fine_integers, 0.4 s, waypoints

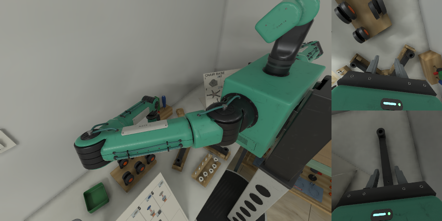R 457 -772 76, 55 9 -83, 17 -99 0, 46. L 453 283 168, 0 0 -100, 86 -51 0, 46. Base. Camera -91 595 852, 61 -46 -65, -64 -77 -5
45684,-77170,7608,-29498,-2479,-9013,4585,45287,28289,16752,-27237,-15567,-3,4607,0,0,0

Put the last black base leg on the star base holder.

48557,-76240,1970,-29516,-2416,-9003,4585,45252,28299,16765,-27245,-15572,10,4607,16,-20,4
